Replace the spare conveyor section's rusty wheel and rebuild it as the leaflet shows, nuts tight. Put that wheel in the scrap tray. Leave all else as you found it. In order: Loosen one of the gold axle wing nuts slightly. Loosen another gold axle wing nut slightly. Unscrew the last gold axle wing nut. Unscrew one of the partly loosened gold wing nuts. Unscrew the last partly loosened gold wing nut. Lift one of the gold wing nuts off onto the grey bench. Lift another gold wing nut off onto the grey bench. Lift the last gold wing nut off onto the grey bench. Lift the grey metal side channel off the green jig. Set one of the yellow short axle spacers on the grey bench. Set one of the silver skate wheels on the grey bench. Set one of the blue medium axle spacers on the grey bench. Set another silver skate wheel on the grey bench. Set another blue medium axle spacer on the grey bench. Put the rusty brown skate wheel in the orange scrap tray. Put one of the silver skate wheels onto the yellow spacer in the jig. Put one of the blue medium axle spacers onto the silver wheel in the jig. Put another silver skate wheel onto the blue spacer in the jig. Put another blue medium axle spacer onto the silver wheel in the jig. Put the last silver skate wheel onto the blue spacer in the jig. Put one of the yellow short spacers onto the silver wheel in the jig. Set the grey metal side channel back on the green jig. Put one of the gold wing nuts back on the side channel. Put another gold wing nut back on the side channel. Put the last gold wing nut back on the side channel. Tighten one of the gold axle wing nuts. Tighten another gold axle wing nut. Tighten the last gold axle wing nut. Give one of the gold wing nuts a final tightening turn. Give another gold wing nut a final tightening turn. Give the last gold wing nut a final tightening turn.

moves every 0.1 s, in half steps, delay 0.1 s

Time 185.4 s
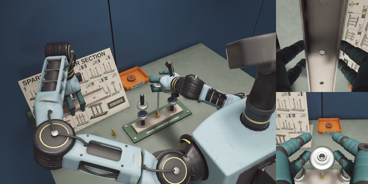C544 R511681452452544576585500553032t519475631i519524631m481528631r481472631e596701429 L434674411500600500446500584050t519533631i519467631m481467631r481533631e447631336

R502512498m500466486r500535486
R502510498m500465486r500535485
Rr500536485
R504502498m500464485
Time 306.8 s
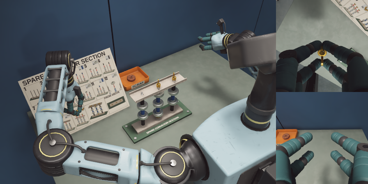C544 R566670505452544576585500553029t519477631i519523631m481524631r481477631e635700431 L433680412500600500529500596000t519507630i519492631m481493631r481508631e445640338

L606476544500452500500
L617492549498454500500
L623498551500456498500e519480561
L625500553500456498500e524478566
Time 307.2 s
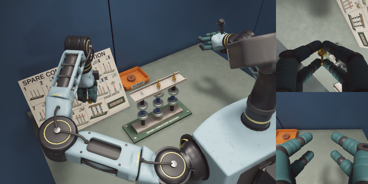C544 R566670505452544576585500553029t519477631i519523631m481524631r481477631e635700431 L450673420499600500499500600000t519507630i519492631m481493631r481508631e447637345

L625502553500456498500e530478570
L623502551500456500500
L623502551500458500500
L621502551502458498500
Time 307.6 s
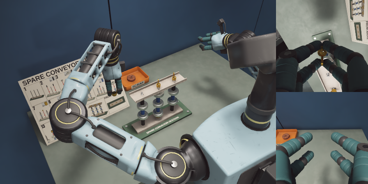C544 R566670505452544576585500553029t519477631i519523631m481524631r481477631e635700431 L471674430499600499473500596000t519507630i519492631m481493631r481508631e451633357

L608504544502462498500
L586508535502468498500
L557520523502478498500
L533532512
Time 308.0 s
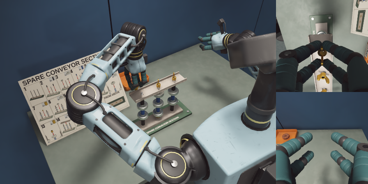C544 R566670505452544576585500553029t519477631i519523631m481524631r481477631e635700431 L491675438499600499451500587000t519507630i519492631m481493631r481508631e459630369

L514528505
hold
hold
hold
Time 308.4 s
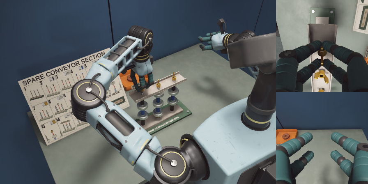C544 R566670505452544576585500553029t519477631i519523631m481524631r481477631e635700431 L495679440500600500447500585000t519507630i519492631m481493631r481508631e460632372

hold
hold
hold
L498500496
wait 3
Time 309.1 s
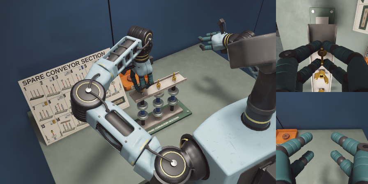C544 R566670505452544576585500553029t519477631i519523631m481524631r481477631e635701431 L495679440500600500447500585000t519507630i519492631m481493631r481508631e460632372

hold
L500502496
L500506496
L500510496
L500512496
L500512496
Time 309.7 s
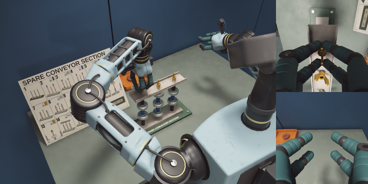C544 R566670505452544576585500553029t519477631i519523631m481524631r481477631e635701431 L495680440500600500447500585000t519507630i519492631m481493631r481508631e460632372

L500512498
L500510498
L500510498
hold
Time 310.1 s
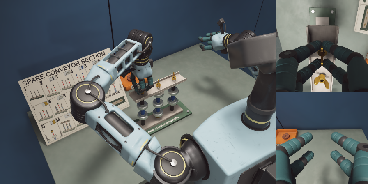C544 R566670505452544576585500553029t519477631i519523631m481524631r481477631e635701431 L495682440500600500447500585000t519507630i519492631m481493631r481508631e460633372

hold
hold
L500500496500546500500
L500500496500592500500
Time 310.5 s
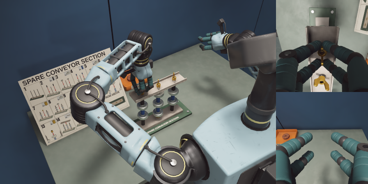C544 R566670505452544576585500553029t519477631i519523631m481524631r481477631e635701431 L495683440500600500447500585000t519507630i519493631m481493631r481508631e459634372

L500500496500626500500e500508504
L500500498500634500500
L500500498500636500500
L500500496502636500500
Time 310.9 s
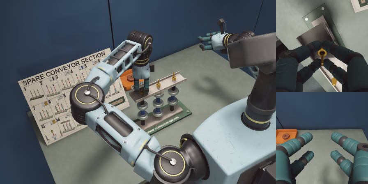C544 R566670505452544576585500553029t519477631i519523631m481524631r481477631e635700431 L495683440500600500508500600000t519507630i519492631m481494631r481508631e459635372

L500500496502636500500
L502502496502636500500
L502500498500636500500
L502500498500628500500e502506504
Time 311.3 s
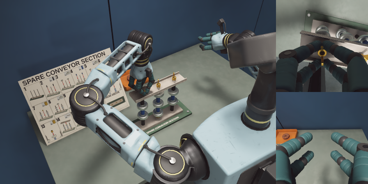C544 R566670505452544576585500553029t519477631i519523631m481524631r481477631e635700431 L495683440500600500579500562000t519507630i519492631m481494631r481508631e459637372

L502500496500590500500
L502500496500546500500
hold
hold
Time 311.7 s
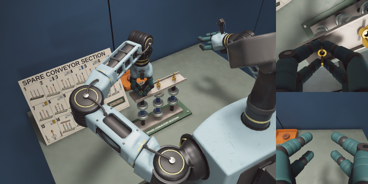C544 R566670505452544576585500553029t519477631i519523631m481524631r481477631e635700431 L495683440500600500600500509000t519507630i519492631m481493631r481508631e459638373

hold
Lt500494497i500512494m500512494r500488494
Lt500498499i500504498m500504498r500496498
Lt500501500i500499500m500499500r500501500
Lt500503500i500497500m500497500r500503500
Lt500505500i500495500m500495500r500505500
Lt500507501i500494500m500492500r500507500
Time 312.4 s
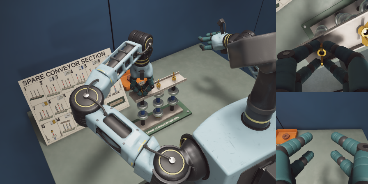C544 R566670505452544576585500553029t519477631i519523631m481524631r481477631e635700431 L495683440500600500600500505003t519509630i519489631m481491631r481510631e459638373

L500500498r500505501
Lm500496500
Li500499500r500501500
hold
hold
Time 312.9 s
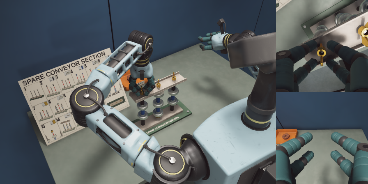C544 R566670505452544576585500553029t519477631i519523631m481524631r481477631e635700431 L495684440500600500600500506015t519515631i519484631m481484631r481516631e459638373

L500478498
L498456498
L496450498502492496500
L494458498506480494500
L490470499513458489500
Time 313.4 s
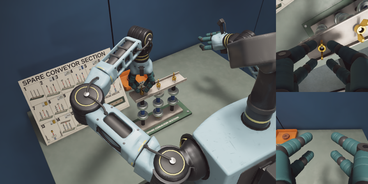C544 R566670505452544576585500553029t519477631i519523631m481524631r481477631e635700431 L495679440500600500600500506015t519515631i519484631m481484631r481516631e459636373

L486480499519440487500
L482486501523430485500
L482488499525428487500
L484490499523436489500
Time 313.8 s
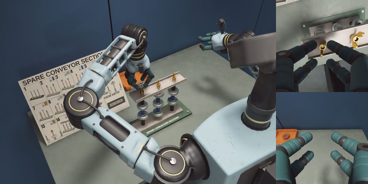C544 R566670505452544576585500553029t519477631i519523631m481524631r481477631e635700431 L492674441506599511592491537015t519515631i519484631m481484631r481516631e456636367

L490492499518450493500
L494496500512470497500
L498498500506486498500
hold
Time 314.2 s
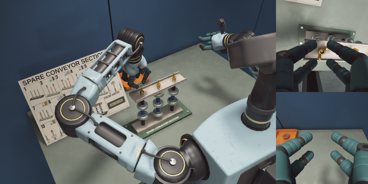C544 R566670505452544576585500553029t519477631i519523631m481524631r481477631e635700431 L490673441505597525575480563015t519515631i519484631m481484631r481516631e452636362

hold
hold
Lt500497500i500501501m500501501r500499501
Lt500485500i500504502m500502504r500496502
Lt500467497i500504507m500504507r500496506
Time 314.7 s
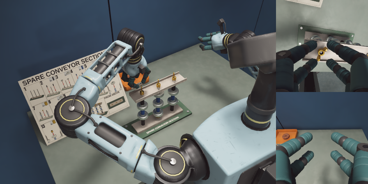C544 R566670505452544576585500553029t519477631i519523631m481524631r481477631e635700431 L490673441505597526574480564014t519515631i519484631m481484631r481516631e452636361

Lt500457489i500502508m500505507r500496508
Lt500464486i500503505r500497506
Lt500474486i500507501r500497503
Lt500480486i500511500m500504500r500499501
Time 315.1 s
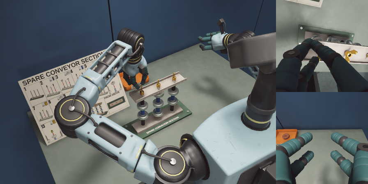C544 R566670505452544576585500553029t519477631i519523631m481524631r481477631e635700431 L490673441505597525574480564000t519485631i519475641m481488639r481512639e452636361

Lt499487490i500507500m500504499
Lt497496496i500515495m500507494r500498496
Lt489507500i500521483m500503484r500499484
Lt486515502i500517471m500496474r500501471
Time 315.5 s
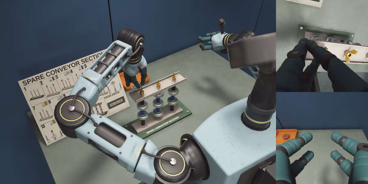C544 R566670505452544576585500553029t519477631i519523631m481524631r481477631e635700431 L490673441505597525574480564000t518481629i519469641m481491639r481511640e452636361

Lt488515501i500512468m500492471r500503472
Lt494512501i500505478m500493479
Lt495508501i500500489r500503491
Lt497502500i500497497m500498495r500503497
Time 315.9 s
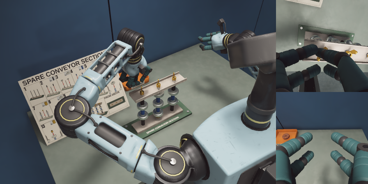C544 R566670505452544576585500553029t519477631i519523631m481524631r481477631e635700431 L490673441505597525574480564000t505495631i519486616m481490614r481510614e452636361

Li500499497r500502497
L500506498t499499500i500501497r500500496
L500518498i500502496
L500532498
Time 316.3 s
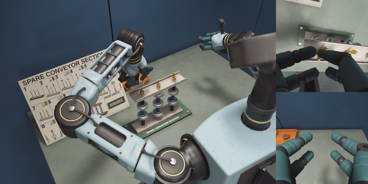C544 R566670505452544576585500553029t519477631i519523631m481524631r481477631e635700431 L490673441505597525574480564000t502499631i519485608m481488606r481513607e452636361

L500540496t499501500e496512498
L502544496t500500501i500501499e496512498
L500540498e496508496
L504532502e502512508
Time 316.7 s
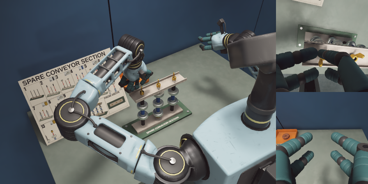C544 R566670505452544576585500553029t519477631i519523631m481524631r481477631e635700431 L490679441505597525574480564000t502500632i519487606m481488606r481512605e451638361

L512518509e507506516
L523506513
L533500516
L538498506
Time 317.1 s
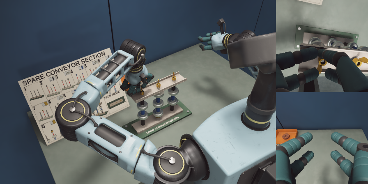C544 R566670505452544576585500553029t519477631i519523631m481524631r481477631e635700431 L492684443505597525574480564000t502500633i519487606m481488606r481512605e452639362

L541498492
L535498476t499503500
L526498461
L513500453t498504500
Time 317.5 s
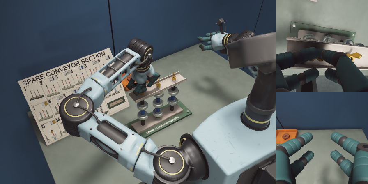C544 R566670505452544576585500553029t519477631i519523631m481524631r481477631e635700431 L498684443504597526574480564000t502498632i519487606m481488606r481512605e454639365

L497500450t498502500
L481498455
L466498466t499500500
L459500484t499498499
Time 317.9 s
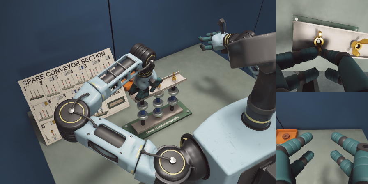C544 R566670505452544576585500553029t519477631i519523631m481524631r481477631e635700431 L499684435504596526574479564001t501504634i519487606m481488606r481512605e451639360

L458500502t499497499
L465500520t499495498
L474500535t499495498
L487500543t499494497
